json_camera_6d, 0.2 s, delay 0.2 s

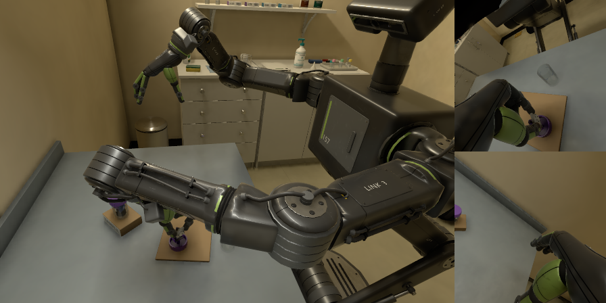R -192 -150 744, -4 85 53, -98 6 -17, 96, tips 15 -12 123, 21 106 124, 4 106 125, -13 107 122, -28 104 102. L -104 168 564, -5 85 53, -76 31 -57, 6, tips 15 -32 124, 16 -62 125, 7 -45 62, -10 -42 56, -22 -42 51. Base. Camera 1272, 5 -85 -53
{"right": {"position": [-0.192, -0.150, 0.744], "rotation": [0.179, 0.526, -0.832, -0.983, 0.057, -0.175], "gripper": 0.096, "thumb": [0.015, -0.012, 0.123], "index": [0.021, 0.106, 0.124], "middle": [0.004, 0.106, 0.125], "ring": [-0.013, 0.107, 0.122], "little": [-0.028, 0.104, 0.102]}, "left": {"position": [-0.104, 0.168, 0.564], "rotation": [0.646, 0.429, -0.631, -0.762, 0.308, -0.570], "gripper": 0.006, "thumb": [0.015, -0.032, 0.124], "index": [0.016, -0.062, 0.125], "middle": [0.007, -0.045, 0.062], "ring": [-0.010, -0.042, 0.056], "little": [-0.022, -0.042, 0.051]}, "base": [0.000, 0.000, 0.000]}

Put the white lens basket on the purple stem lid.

{"right": {"position": [-0.192, -0.150, 0.744], "rotation": [0.178, 0.526, -0.831, -0.983, 0.058, -0.174], "gripper": 0.096, "thumb": [0.015, -0.012, 0.123], "index": [0.021, 0.106, 0.124], "middle": [0.004, 0.106, 0.125], "ring": [-0.013, 0.107, 0.122], "little": [-0.028, 0.104, 0.102]}, "left": {"position": [-0.106, 0.173, 0.570], "rotation": [0.678, 0.424, -0.601, -0.734, 0.330, -0.594], "gripper": 0.000, "thumb": [0.016, -0.045, 0.121], "index": [0.017, -0.050, 0.121], "middle": [0.007, -0.045, 0.062], "ring": [-0.010, -0.042, 0.056], "little": [-0.022, -0.042, 0.051]}, "base": [0.000, 0.000, 0.000]}
